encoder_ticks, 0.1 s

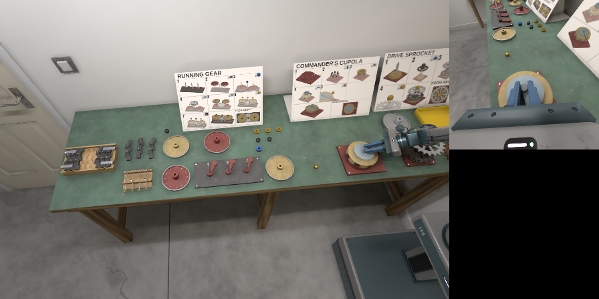R joints 49 28 -33 128 -83 -59 -144, 317 -421 99, 77 -19 -60, -22 -97 2, 15. Torso joints 522. Base. Camera 988 168 1127, -2 -53 -84, -100 9 -3
2604,2365,1669,3502,1103,1372,413,15,522,0,0,2048

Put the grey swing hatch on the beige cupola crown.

2606,2370,1670,3502,1108,1371,408,0,522,0,0,2048
